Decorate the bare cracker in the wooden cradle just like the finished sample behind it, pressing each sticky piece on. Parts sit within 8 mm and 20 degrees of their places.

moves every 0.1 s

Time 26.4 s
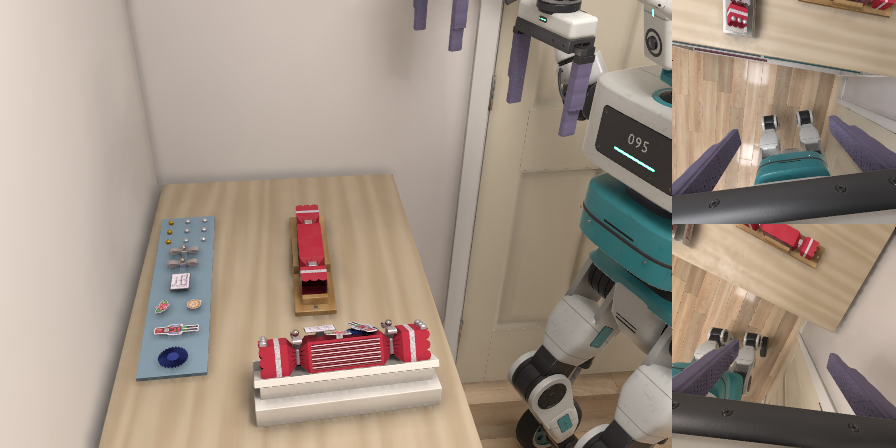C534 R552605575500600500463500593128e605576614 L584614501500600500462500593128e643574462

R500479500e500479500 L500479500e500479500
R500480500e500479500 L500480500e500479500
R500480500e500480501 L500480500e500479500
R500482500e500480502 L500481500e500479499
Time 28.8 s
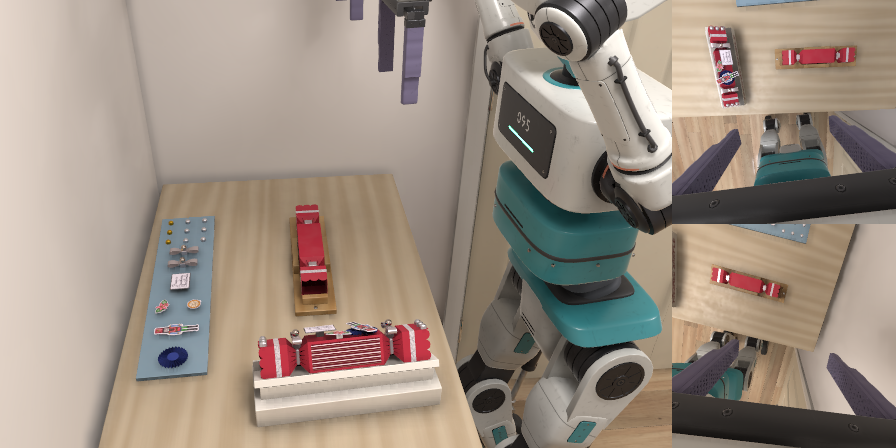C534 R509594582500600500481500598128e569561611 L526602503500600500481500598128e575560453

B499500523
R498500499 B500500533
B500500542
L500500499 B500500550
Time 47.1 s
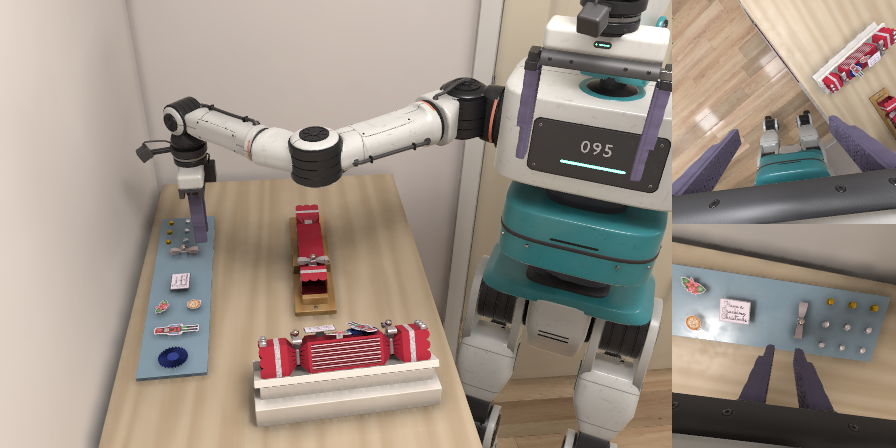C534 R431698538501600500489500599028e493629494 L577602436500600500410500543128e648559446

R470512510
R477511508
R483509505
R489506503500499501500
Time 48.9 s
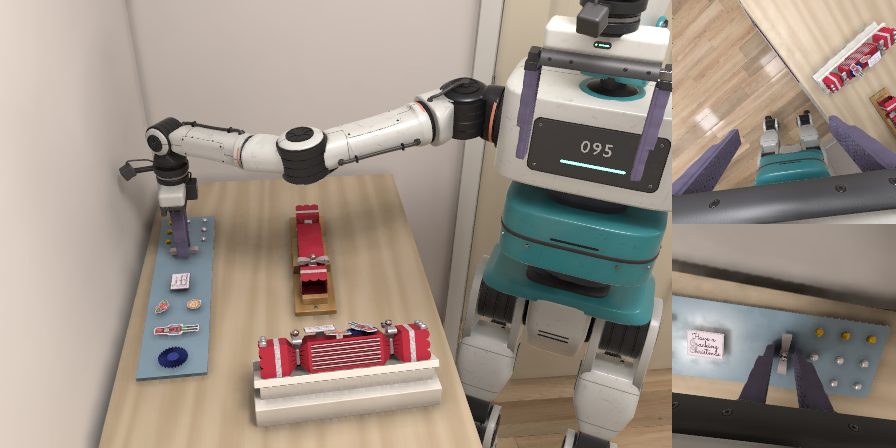C534 R421710542500600500489500599019e488635508 L577602436500600500410500543128e647559446

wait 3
R500500500500500500496
hold
hold
R500493500e499491499
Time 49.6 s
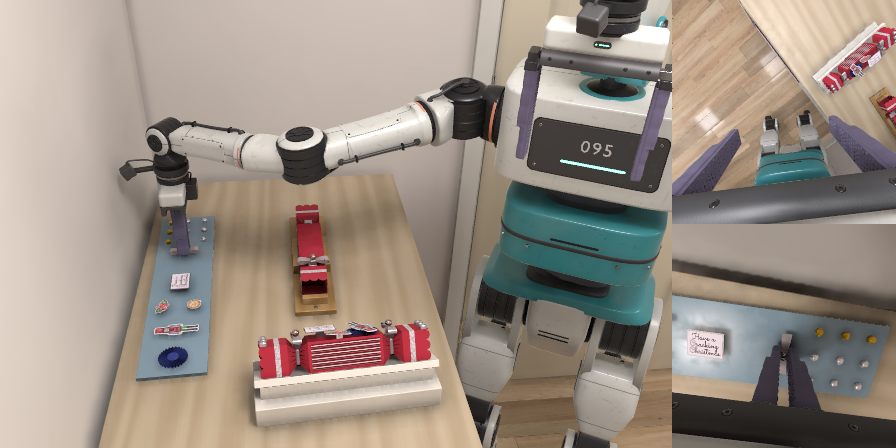C534 R421709542500600500489500599011e488635508 L577602436500600500410500543128e647559446

R500483500e499487498
R503472501
R509466502
R526468505
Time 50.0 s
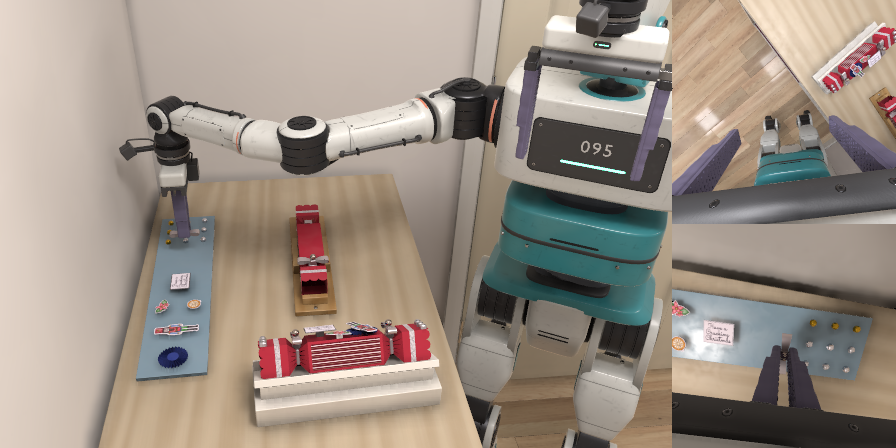C534 R424697543500600500489500599011e488629505 L577602436500600500410500543128e647560446

R544474508
R555482509
R559489511501501499500e518495469
R561493511
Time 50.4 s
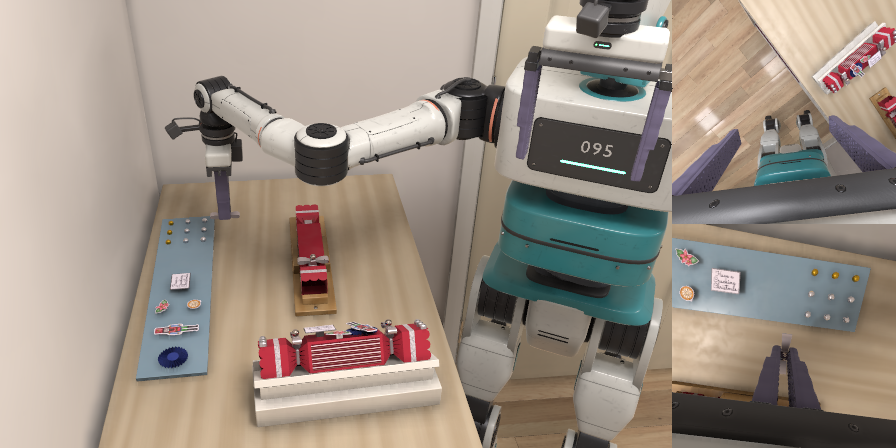C534 R447690547498600500490500599011e496625490 L577602436500600500410500543128e647560446

R561493511500501498500
R561493512
R559494512
R554494510
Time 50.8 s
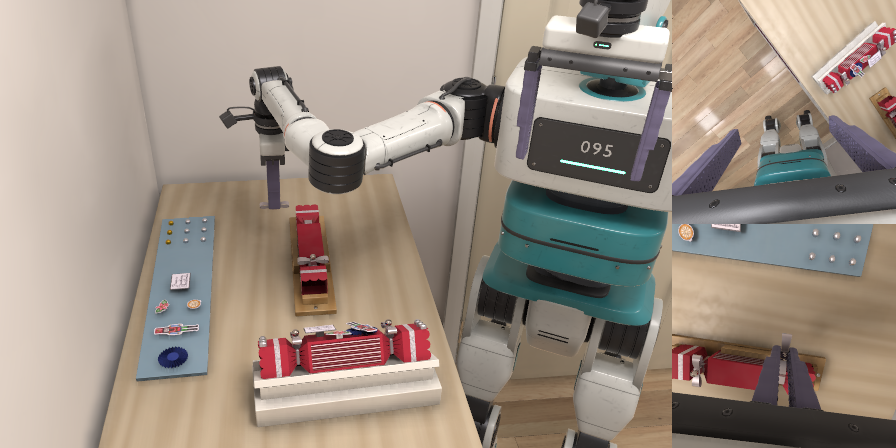C534 R473687551499600500490500600011e502624483 L577602436500600500410500543128e647560446

R548497509500501498500
R537507507
R526517505
R513522503
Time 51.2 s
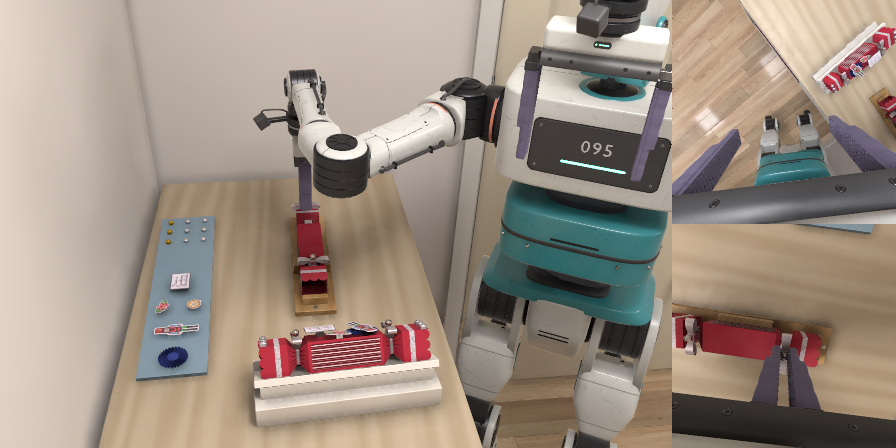C534 R487691554500600499491501600011e503626481 L577602436500600500410500543128e647560446

R504522501
R501518500
R500512500
R500506500
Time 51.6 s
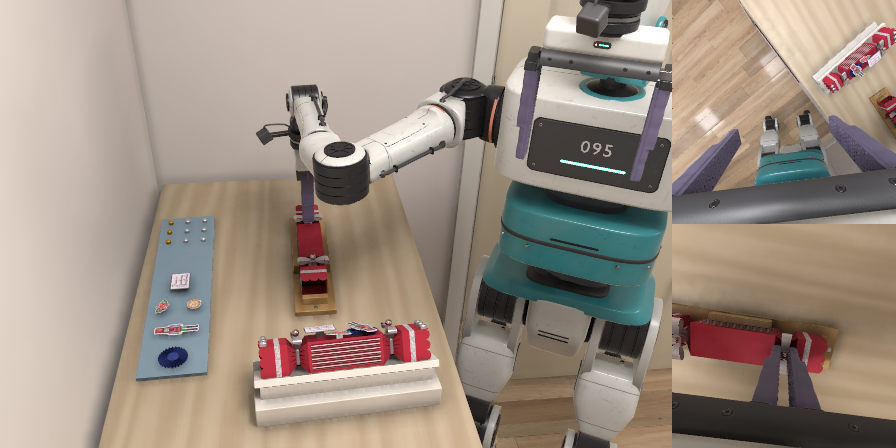C534 R487697554500600500491500600011e504629481 L577602436500600500410500543128e647559446

hold
hold
R500501500500500500511
hold
hold
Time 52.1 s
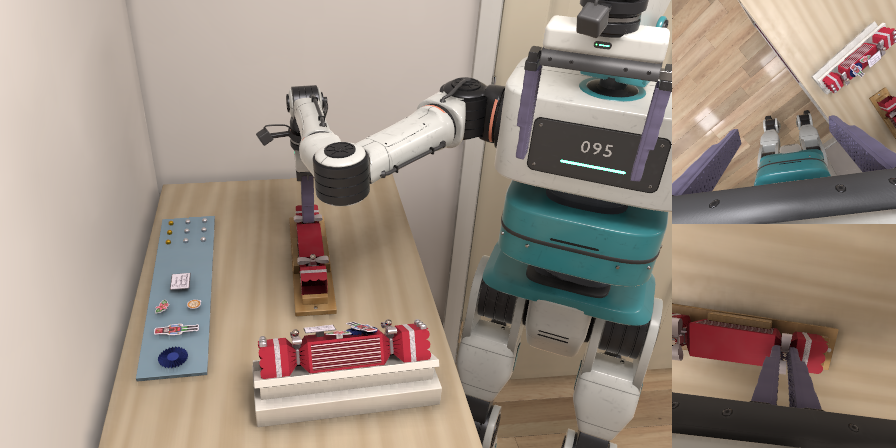C534 R487698554500600500491500600021e504629480 L577602436500600500410500543128e647559446

R500500500
hold
hold
hold
R500495500
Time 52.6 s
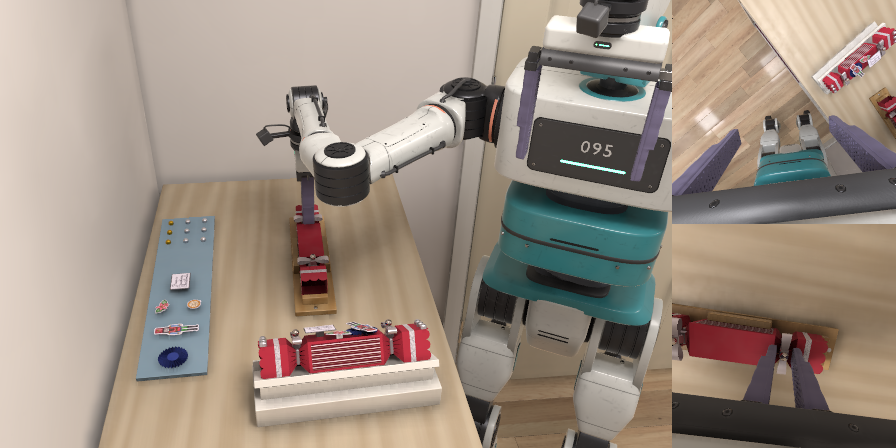C534 R487697554500600500491500600022e504629480 L577602436500600500410500543128e647559446

R500490500
R500488500
R500490500
hold
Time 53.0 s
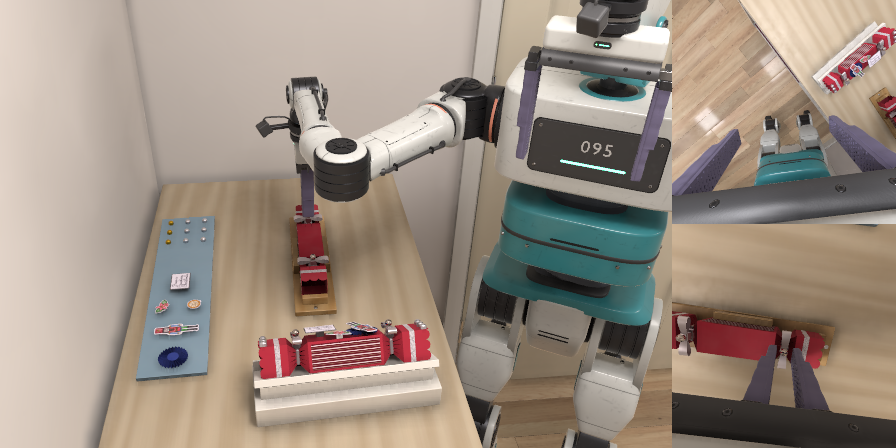C534 R487693554500600500491500600022e504627480 L577602436500600500410500543128e647559446

R500499500
hold
R500500500500500500478
hold
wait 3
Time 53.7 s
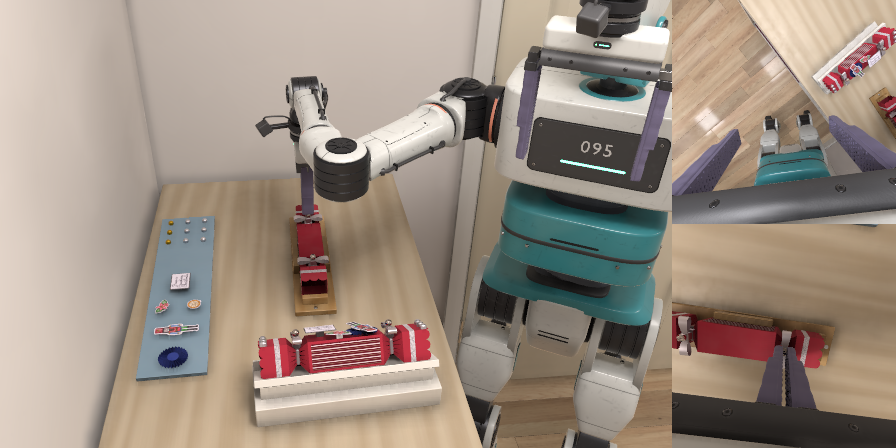C534 R487693554500600500491500600000e504627480 L577602436500600500410500543128e647559446

hold
R500501500
R500504500
R500505500
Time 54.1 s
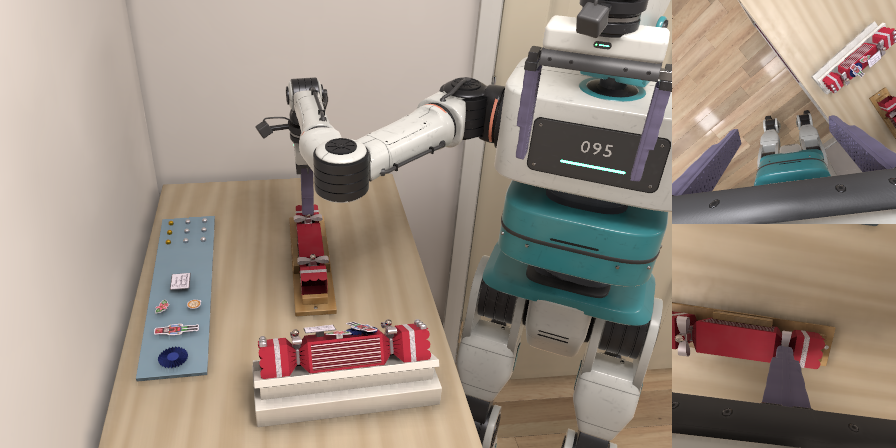C534 R487694554500600500491500600000e504627480 L577602436500600500410500543128e647559446

R500504500
R500504500
hold
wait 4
R500495499500499500500
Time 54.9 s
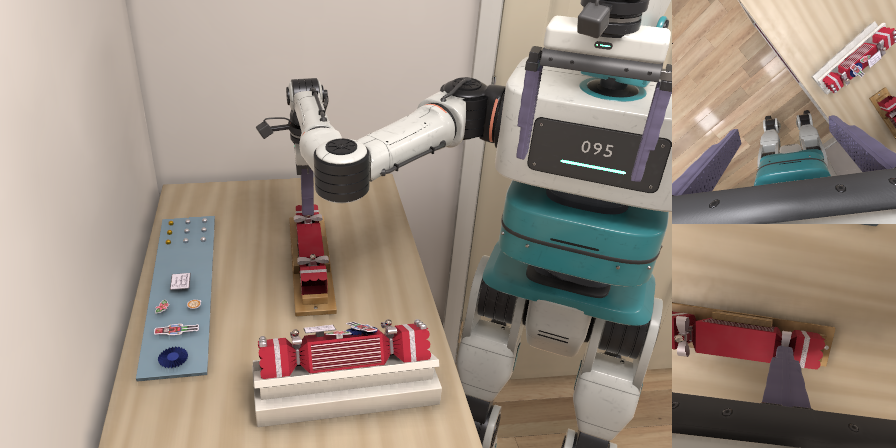C534 R487694554500600500491500600000e504627480 L578602436500600500410500543128e647559446

R498488497500496500540
R489485487500491500540
R479488474500486500540
R472496459500482500540
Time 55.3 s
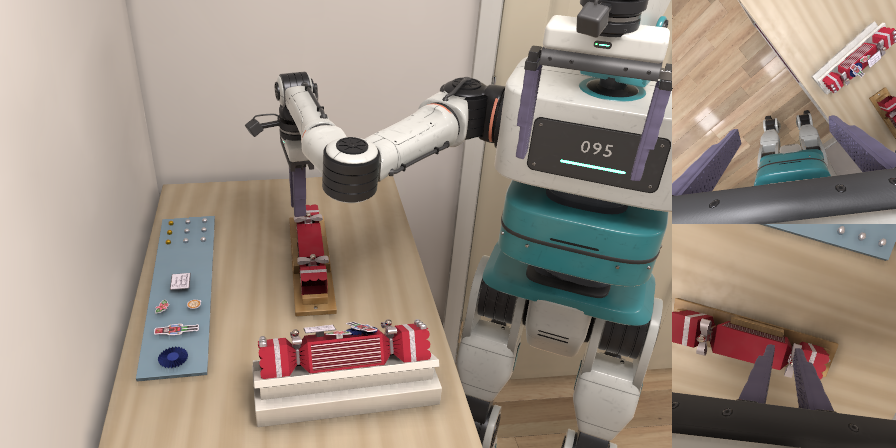C534 R481688546500600500475500597038e507625477 L577602436500600500410500543128e647560446

R469503449500480500538
R468506445500478500500
R468507444500476500500
R467507444499475501500
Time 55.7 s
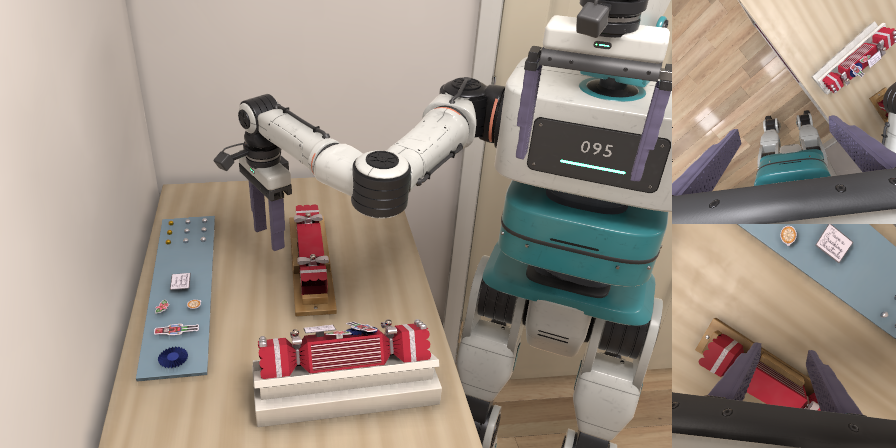C534 R467691522501600501444500583065e518627468 L577602436500600500410500543128e647559446

R466507444499474501500
R465507445500474501500
R465507446500473501500
R465507446499473501500
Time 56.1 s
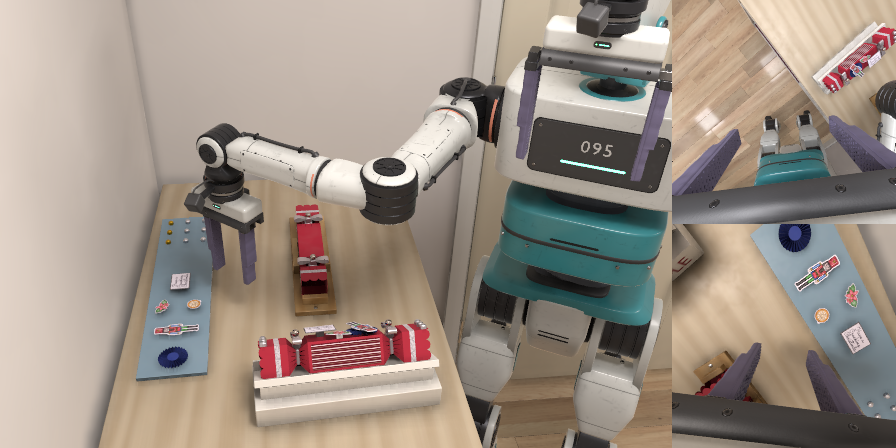C534 R452694498501600501416500554065e521629467 L577602436500600500410500543128e647559446

R465507446499474500500e487500508
R467506450499475501500e483497510
R469506454499475501500
R473507460499477501500
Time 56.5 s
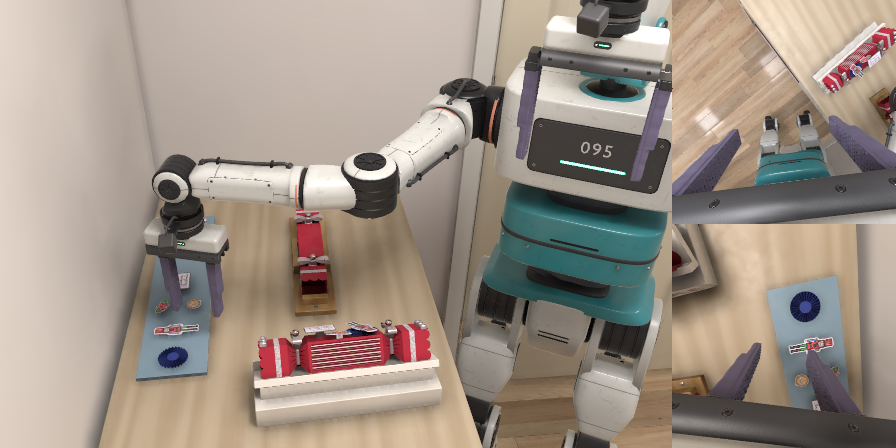C534 R439697476501600501402501519065e514629471 L577602436500600500410500543128e647560446

R476509467499479501500
R481511474498481501500
R485511480498484501500
R488508486499489501500
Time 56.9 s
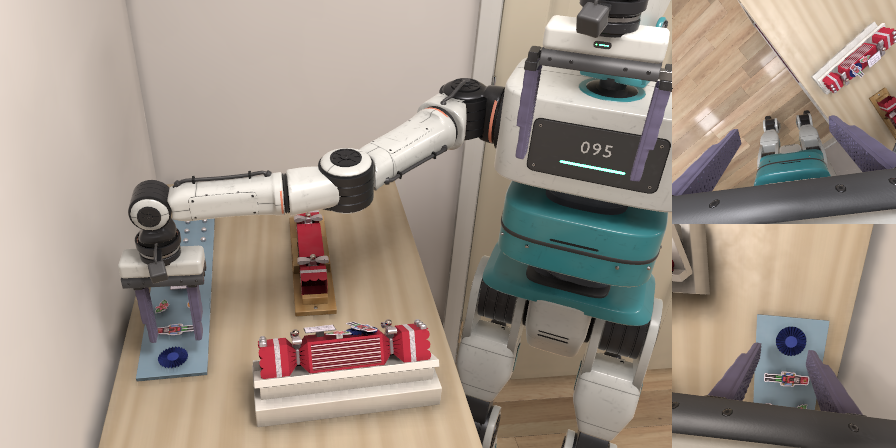C534 R432702465501600501400501492065e505631479 L577602436500600500410500543128e647560446

R491505491499494501500
R495503496499497501500
hold
R500500500
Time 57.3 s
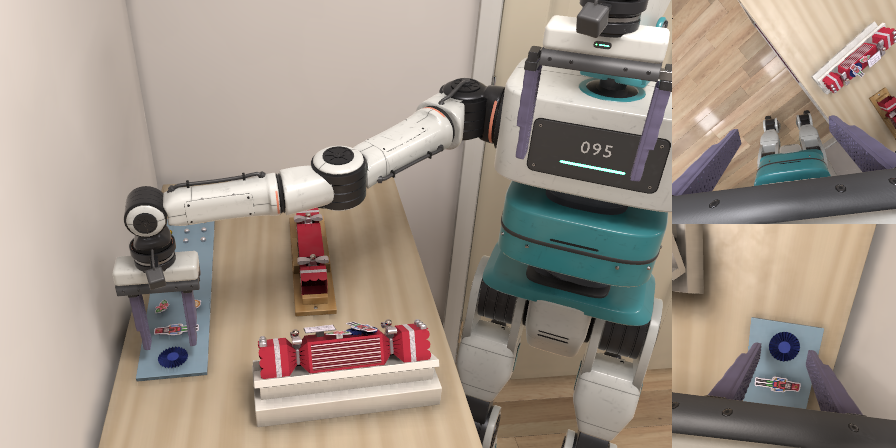C534 R430703464500600500401500488065e503631482 L577602436500600500410500543128e647560446

hold
R500501500
R499506500
R499511500
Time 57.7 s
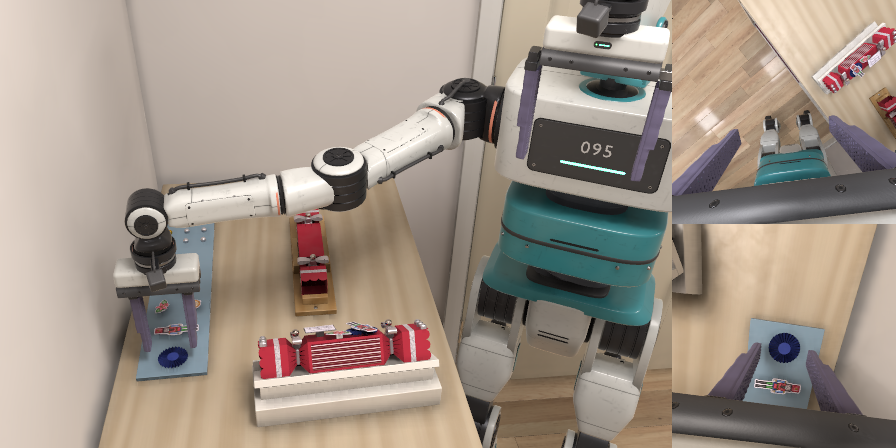C534 R430704464500600500401500488065e503632482 L577602436500600500410500543128e647560446

R499515500
R500516500
R500514500
R500510500
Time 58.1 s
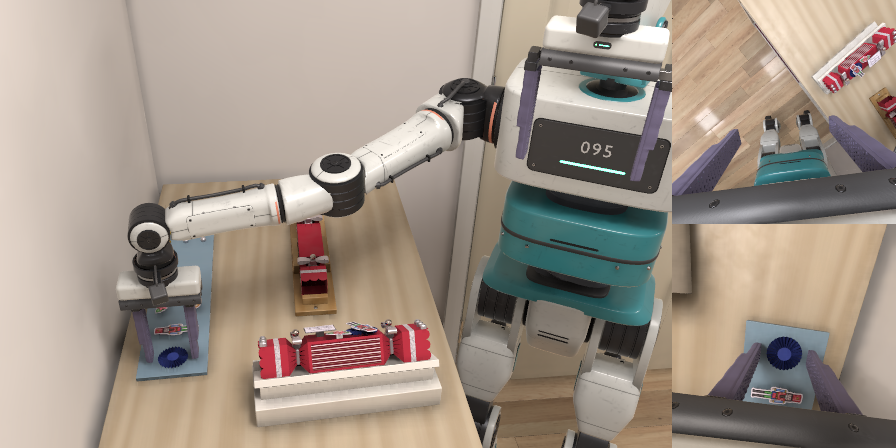C534 R430711464500600500401500488065e502635483 L577602436500600500410500543128e647560446

R500505500
hold
hold
R500500500500500500480
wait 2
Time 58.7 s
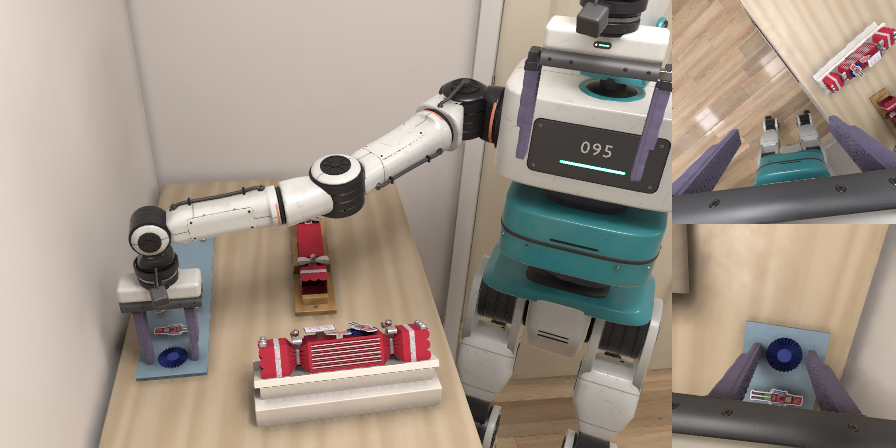C534 R430712464500600500401500488065e502636483 L577602436500600500410500543128e647560446

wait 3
R500500500500500500494
hold
hold
R500492500
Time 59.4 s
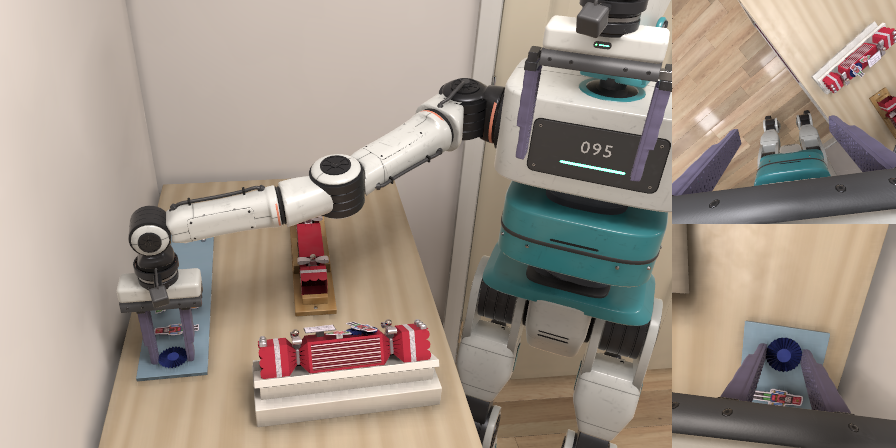C534 R430711464500600500401500488050e502636483 L577602436500600500410500543128e647560446

R500482501
R503470503e506482490
R507464507
R515468516
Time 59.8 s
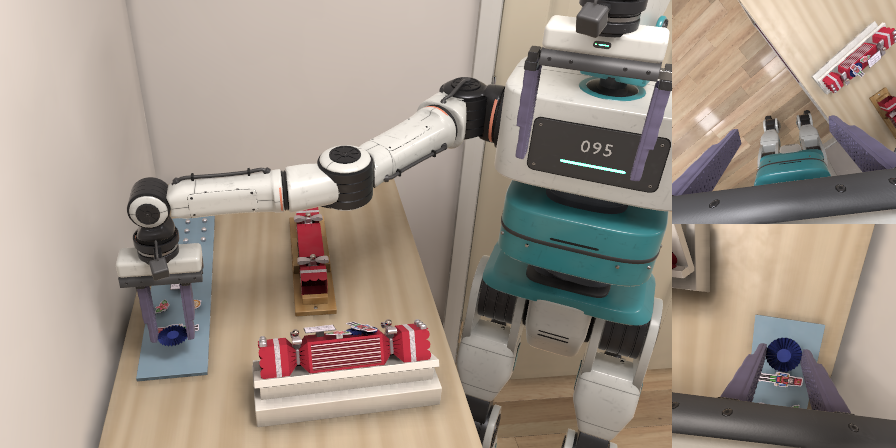C534 R432698466499600499401499488050e505630479 L577602436500600500410500543128e647559446

R524476526501501500500
R531483532
R537489539e531496478
R542494545e528497482
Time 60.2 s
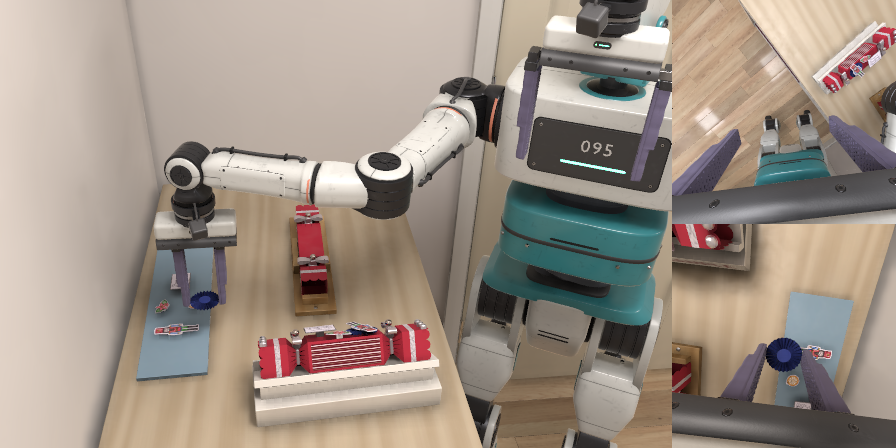C534 R446691481499600499401498489050e519627468 L577602436500600500410500543128e647559446

R544496547501501498500e525500486
R544496547e519499490
R543496548
R543496548
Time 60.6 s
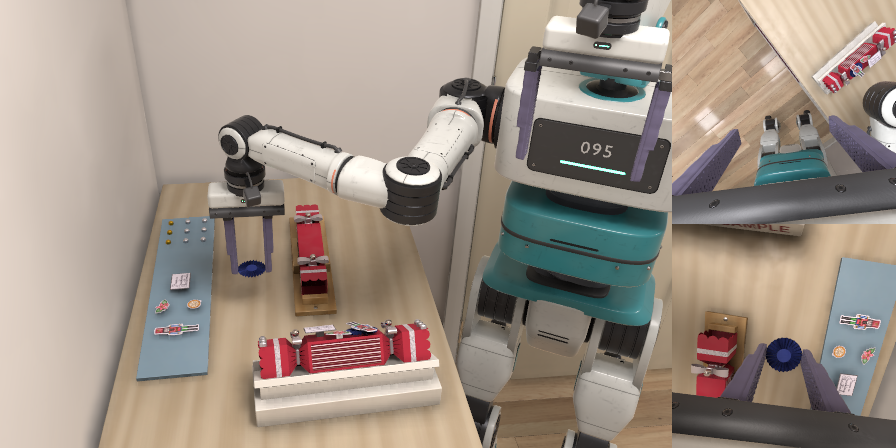C534 R465689501499600499401499490050e529626462 L577602436500600500410500543128e647560446

R542496548501501499500
R540496547
R537496543
R533500537
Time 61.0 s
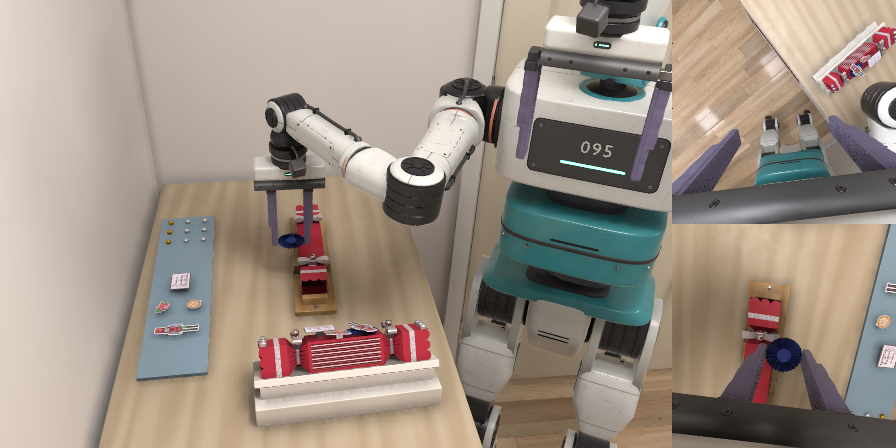C534 R482688520499600499400499491050e530626462 L577602436500600500410500543128e647560446

R528507529501501499500
R521514520
R511520511
R503521504
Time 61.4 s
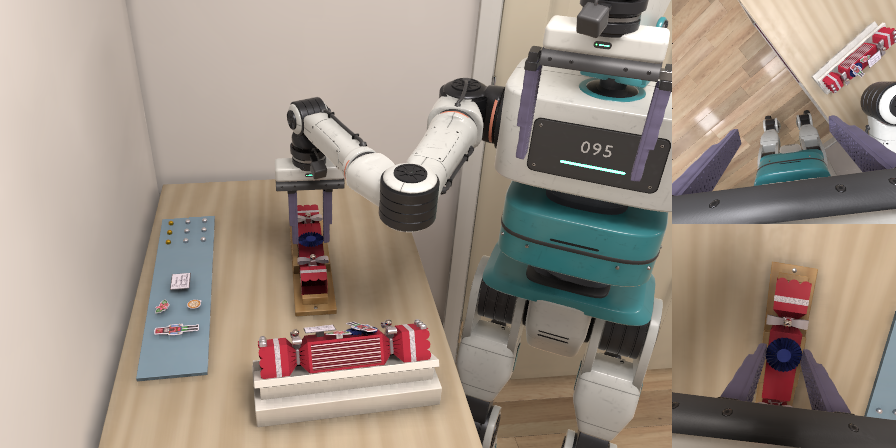C534 R489694527500600500400500492050e528629463 L577602436500600500410500543128e647560446

R500517501
R500511500
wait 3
R499501500500500500512
hold
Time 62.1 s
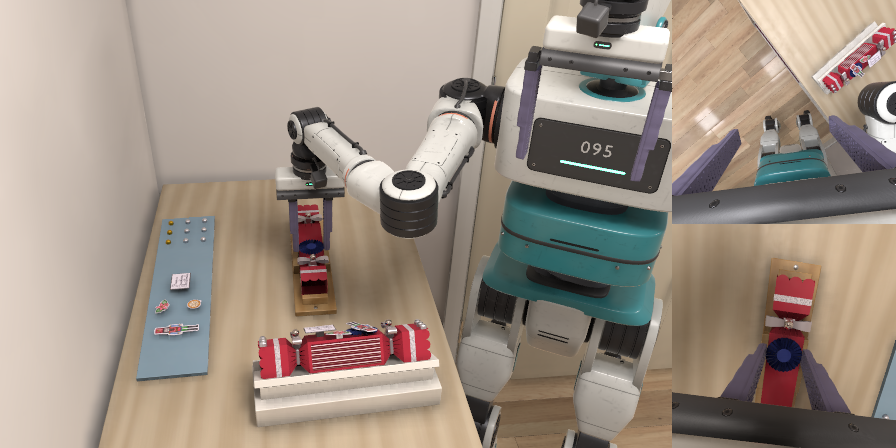C534 R489698527500600500400500492050e528632463 L577602436500600500410500543128e647560446

hold
hold
hold
hold
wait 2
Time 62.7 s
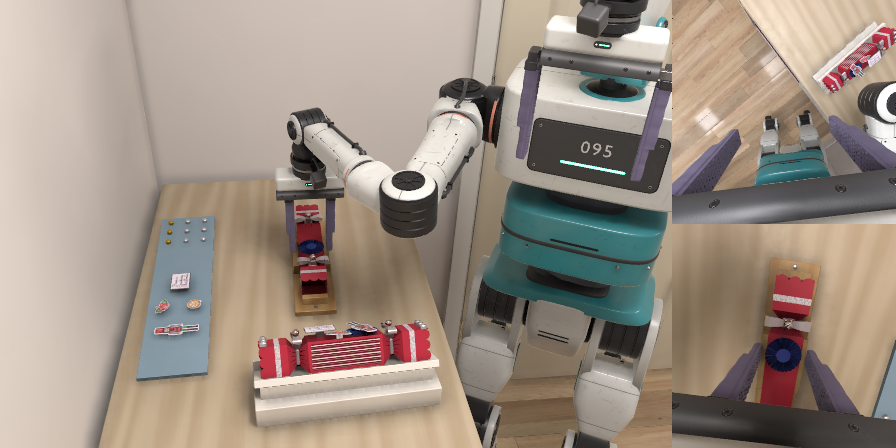C534 R489698527500600500400500492062e528632463 L577602436500600500410500543128e647560446

R501496500
R502492499500500500460
R501493499500500500460
R500498500500500500460
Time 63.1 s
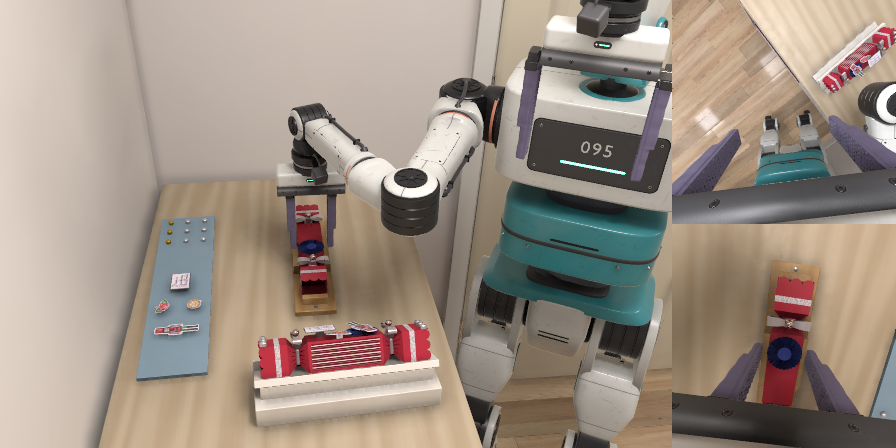C534 R490696527500600500400500492052e529631463 L577602436500600500410500543128e647560446

hold
R500500500500500500460
hold
hold
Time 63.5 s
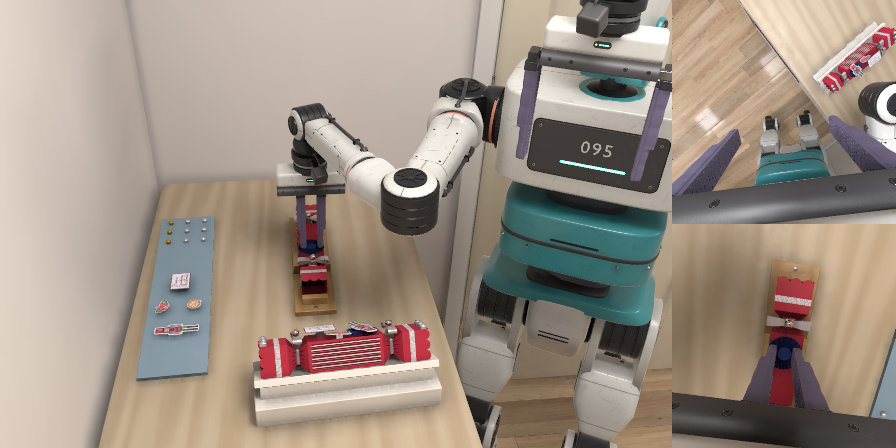C534 R490696527500600500400500492021e529631463 L577602436500600500410500543128e647560446

hold
hold
hold
R500501500
R500503500
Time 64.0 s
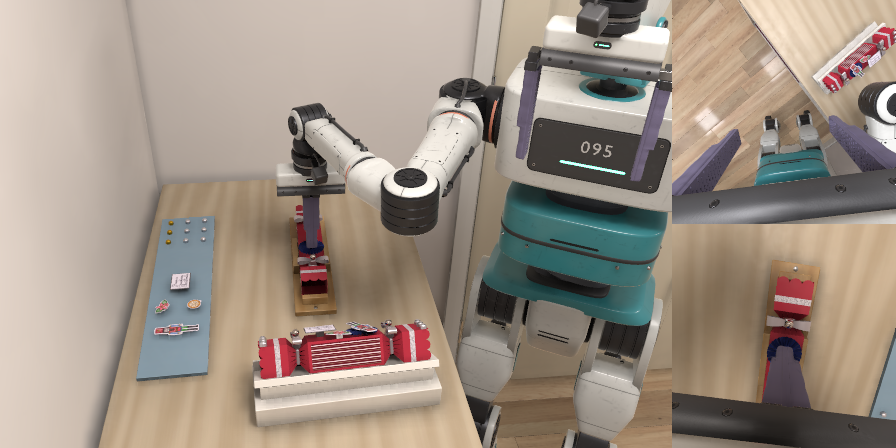C534 R490696527500600500400500492000e529631463 L577602436500600500410500543128e647560446

R500505500
R500505500
R500504500
hold
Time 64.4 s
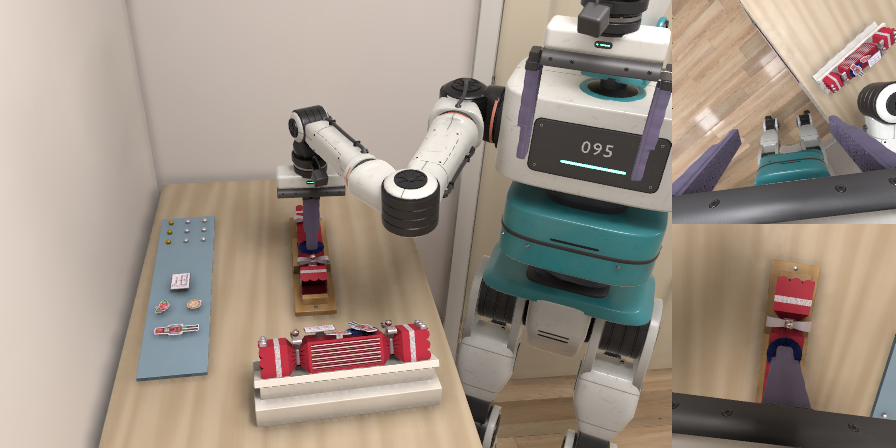C534 R490697527500600500400500492000e529632463 L578602436500600500410500543128e647560446

hold
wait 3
R500497500
R499489500500501500540
R494479497500505500540
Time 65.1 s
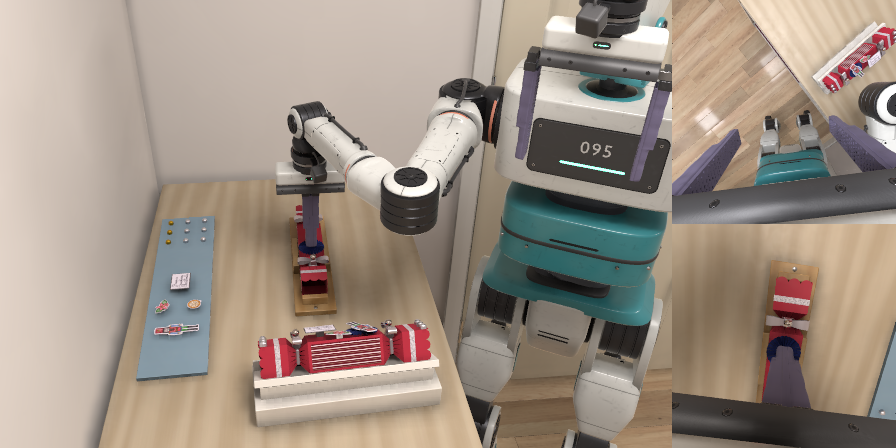C534 R489694527500600500400500493000e529630463 L577602436500600500410500543128e647560446

R487475491500510500540
R473486481500516500533
R460500471500521500500
R454508465500524499500
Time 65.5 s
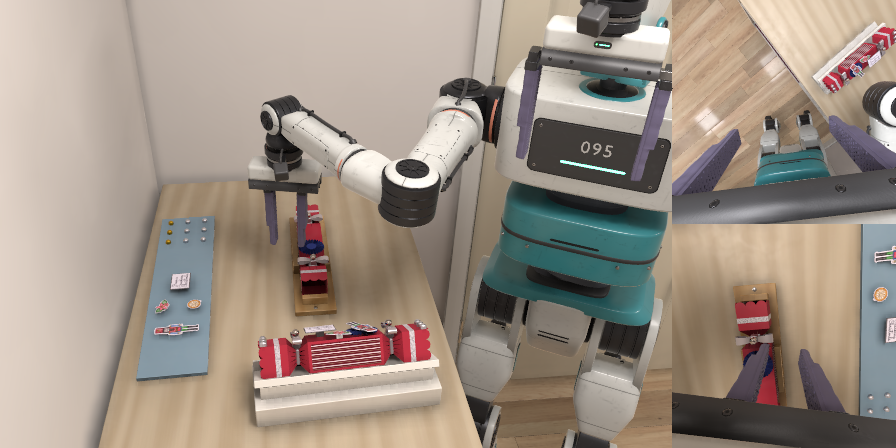C534 R476689517500600501402500519043e528627463 L577602436500600500410500543128e647560446

R454510464499527500500e490500505
R453510464499529501500
R453509464499530501500
R454509464500531501500
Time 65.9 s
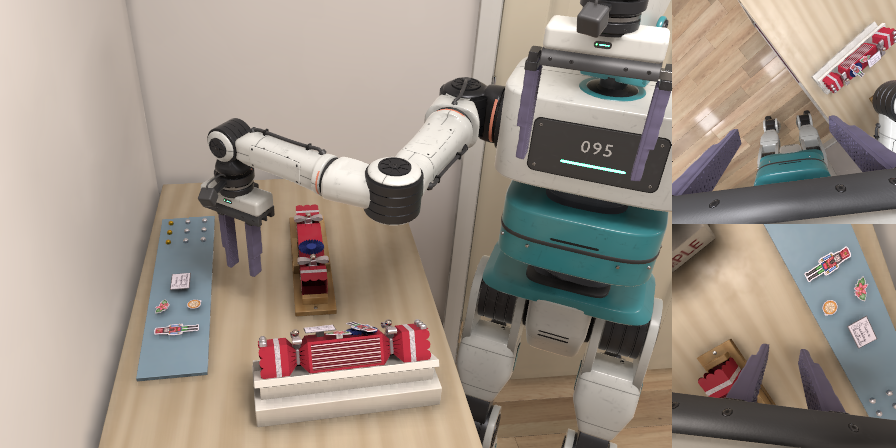C534 R456693502501600501419500559043e523628466 L577602436500600500410500543128e648559446

R455509465499532501500
R458508468499531501500
R462508472499530501500
R467510476499528501500
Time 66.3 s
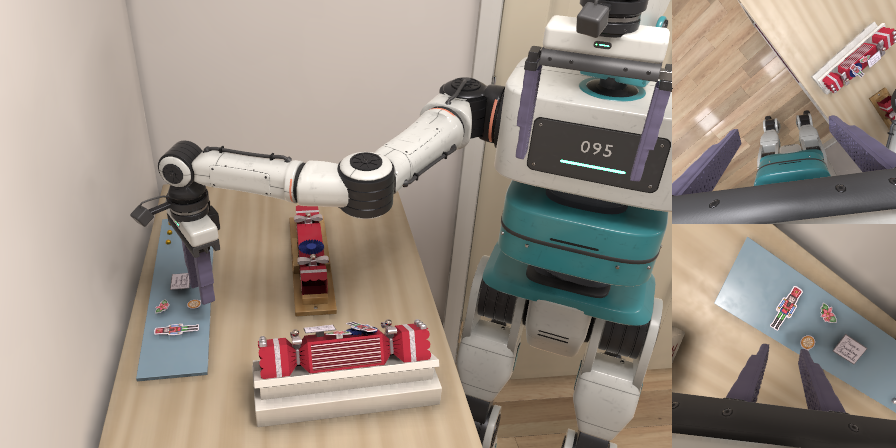C534 R438697489501600501454500589043e513629472 L577602436500600500410500543128e648559446

R472511480499526501500
R478512484499523501500
R483511487499520501500
R487508491499513501500
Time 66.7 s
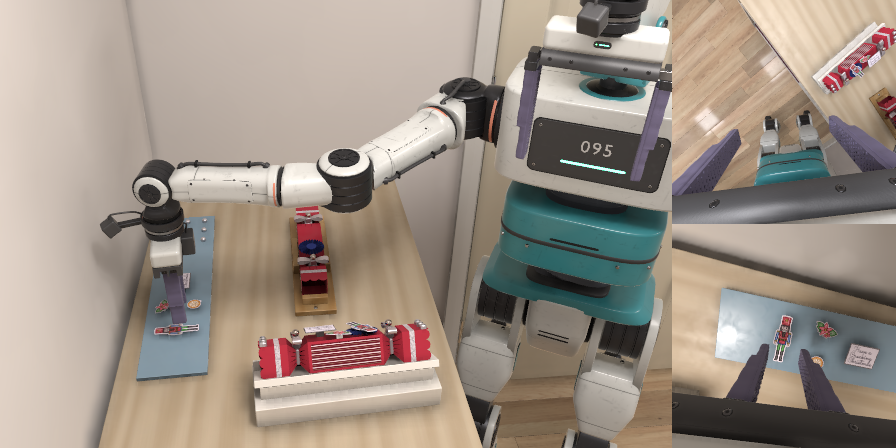C534 R430702482501600501484499599043e505631479 L577602436500600500410500543128e648559446

R491505494499507501500
R495503497
hold
hold
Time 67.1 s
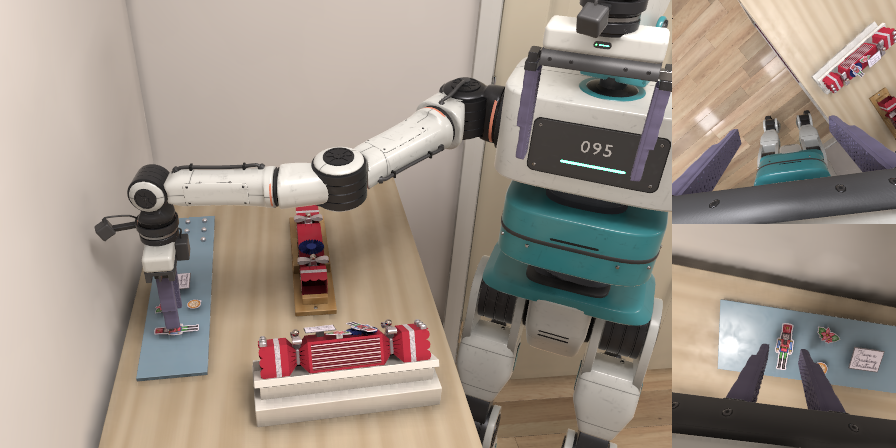C534 R428703481500600500488500599043e503632482 L577602436500600500410500543128e647559446

hold
R500506500
R500511500
R499516501
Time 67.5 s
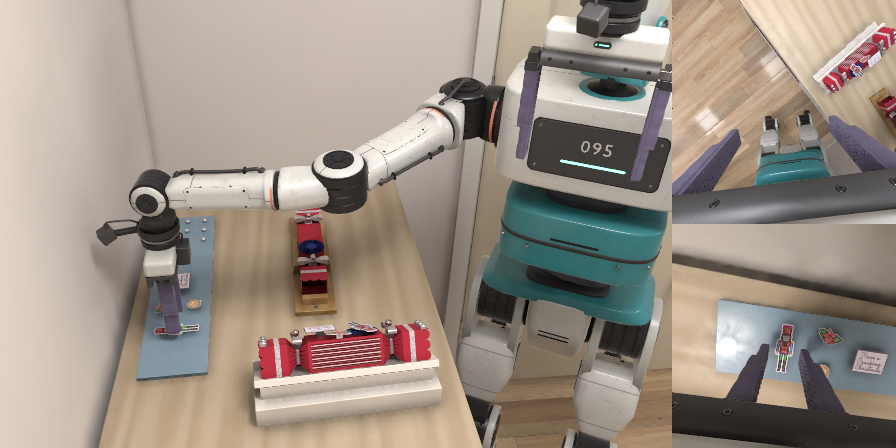C534 R428706481500600500488500599043e503633482 L577602436500600500410500543128e647559446

R499517501e498505503
R500514501
R500509499
R500505499
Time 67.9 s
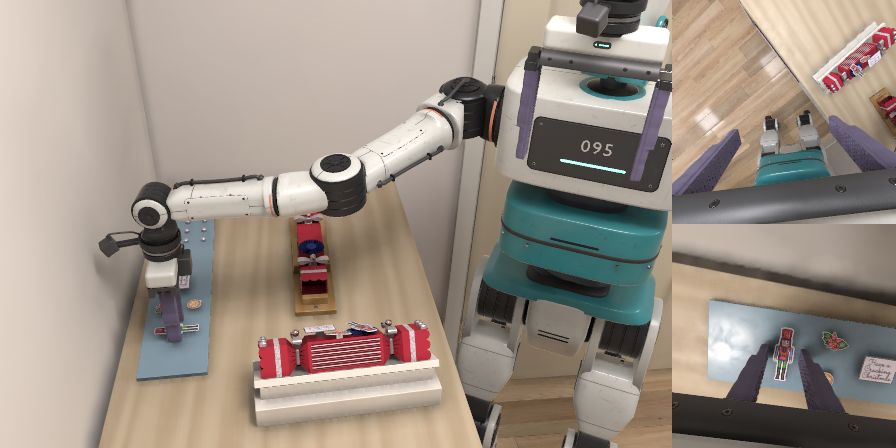C534 R428711481500600500488500599043e502635483 L577602436500600500410500543128e648559446

hold
R500500500500501500500
R500500500500501500481
hold
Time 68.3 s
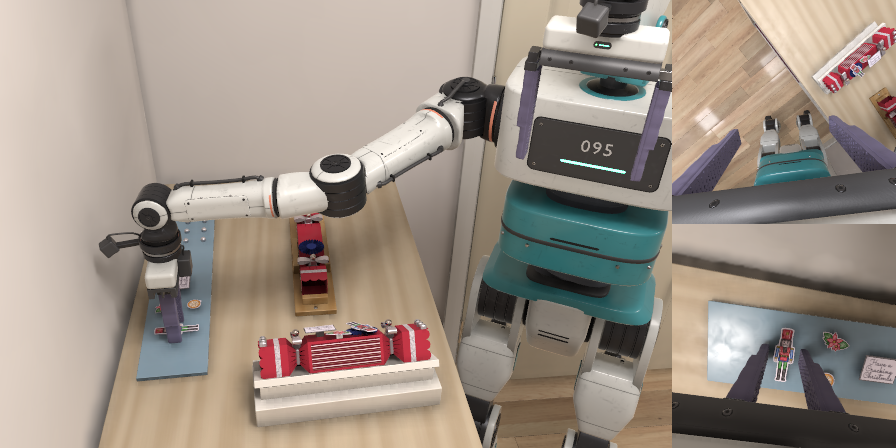C534 R428712481500600500489500599043e502636483 L577602436500600500410500543128e648559446

hold
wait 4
R500500500500500500495
hold
hold
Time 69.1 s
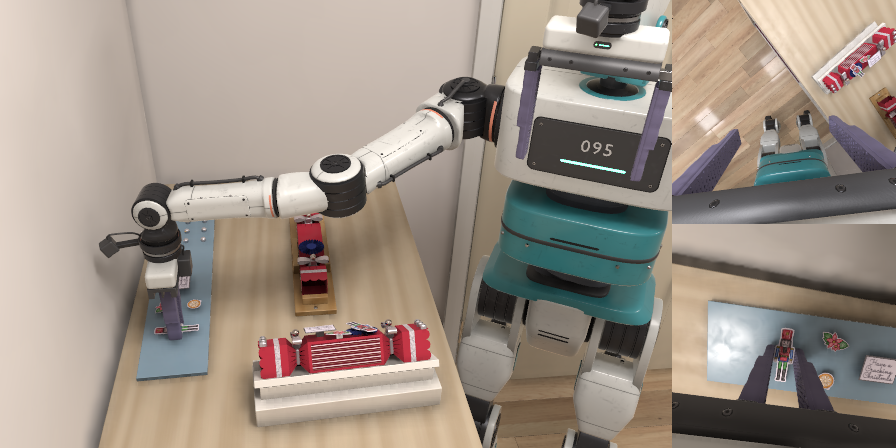C534 R428712481500600500489500599028e502636483 L577602436500600500410500543128e648559446

R500491500
R501481500
R504469502500499500500
R509463507500498500500
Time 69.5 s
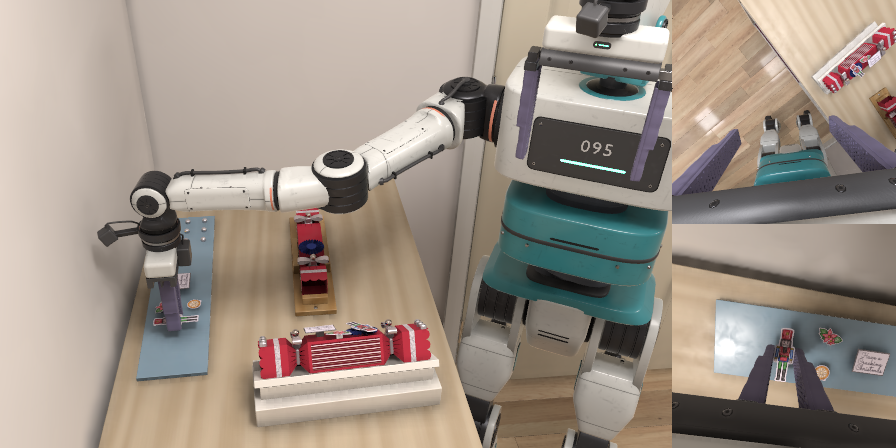C534 R428704482500600500488500599028e504632481 L577602436500600500410500543128e648559446

R521464516500497500500
R534471526501496500500e528484474
R544481533501495499500
R550490537501494499500
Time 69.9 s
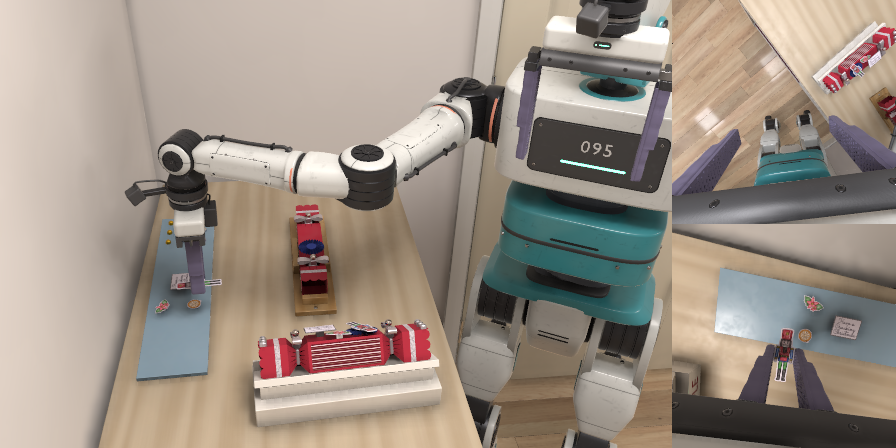C534 R442691492499600499482501598028e514625471 L577602436500600500410500543128e647560446

R552495539501494499500
R552497540502494498500
R552497540502494498500e518498490
R551497540501494499500
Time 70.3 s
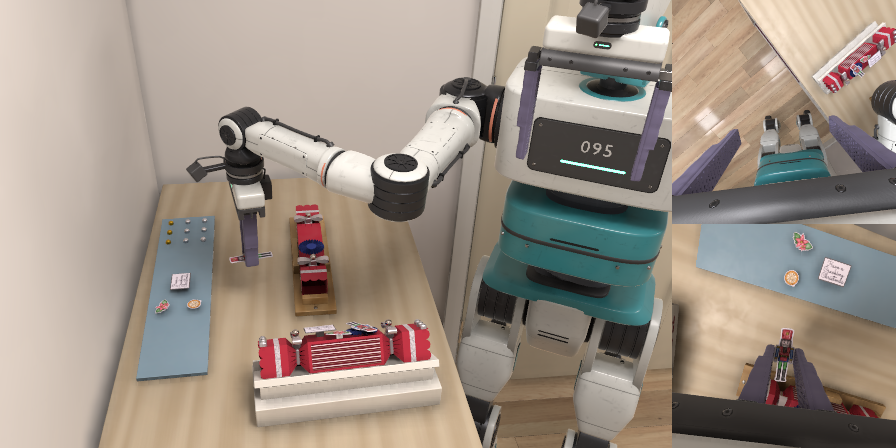C534 R464689508499600500474500596028e525625464 L577602436500600500410500543128e647560446

R549497538501494499500
R545497535501494498500
R539500530501494498500
R533505525501495499500
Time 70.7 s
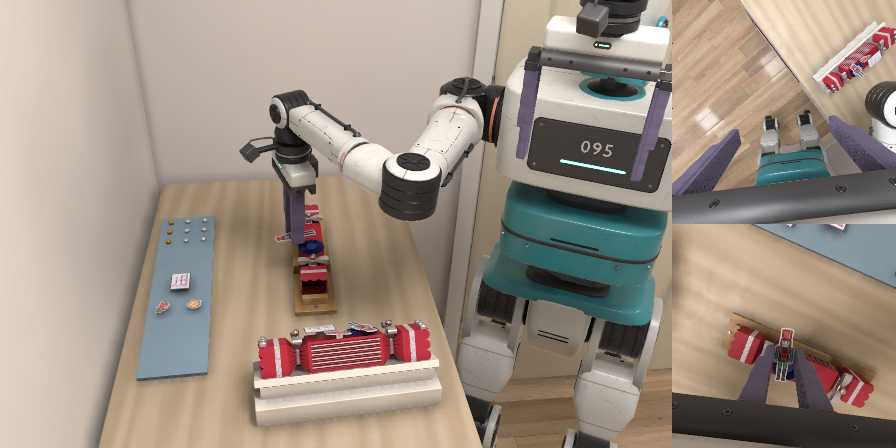C534 R484688523499600499465500594028e528625463 L577602436500600500410500543128e647559446

R522514516501496499500
R510521507
R503520502501499499500
R500515501
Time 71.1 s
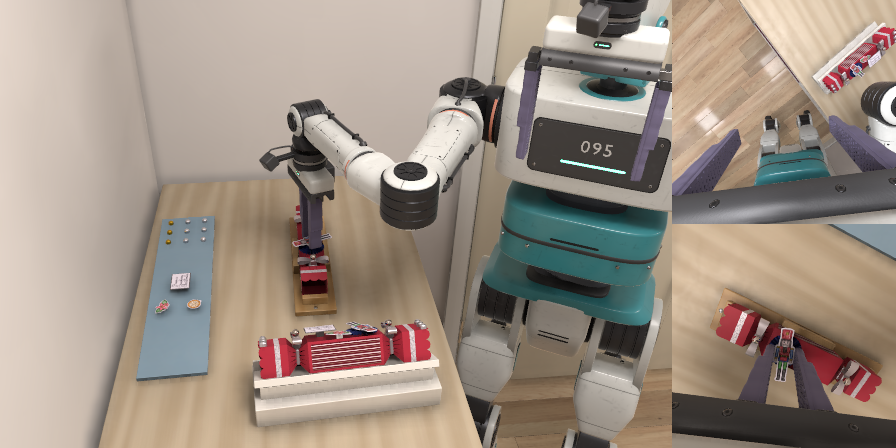C534 R490695527500600500461500592028e529629463 L577602436500600500410500543128e647559446

R500508500
R500503500
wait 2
R500501500500500500510
R500501500500500500509
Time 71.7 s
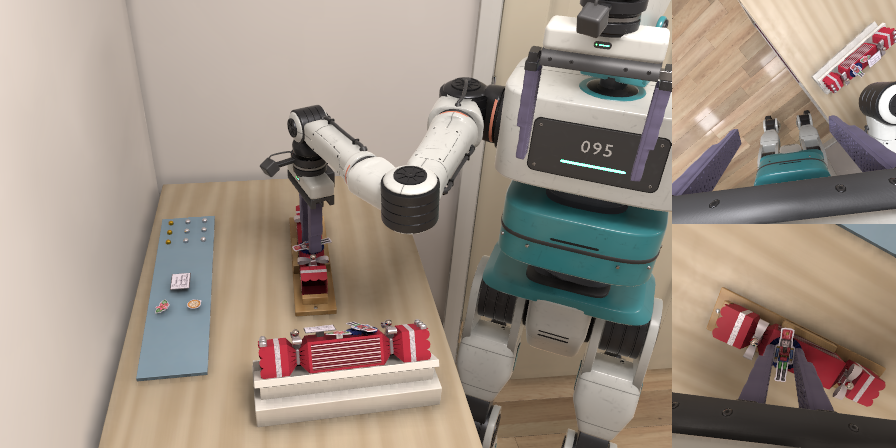C534 R490697527500600500461500592028e529630463 L577602436500600500410500543128e647559446

hold
hold
hold
hold
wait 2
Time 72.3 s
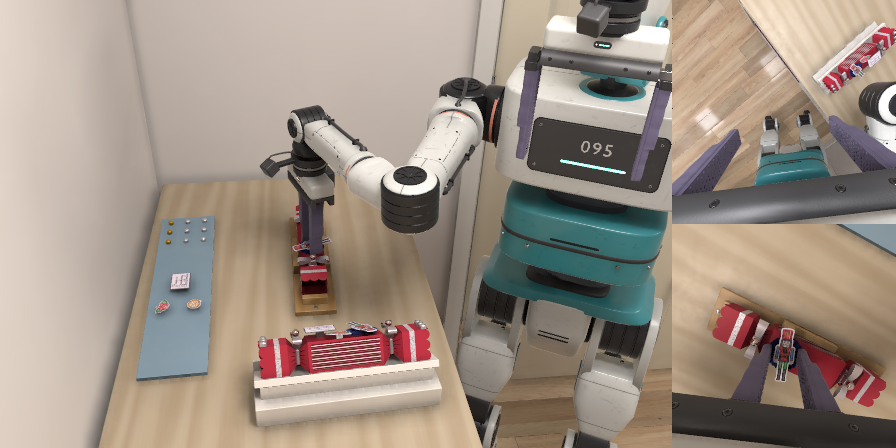C534 R490697527500600500461500592037e529630463 L577602436500600500410500543128e647559446

R500496500
R500492501500500500463
R500493500
hold
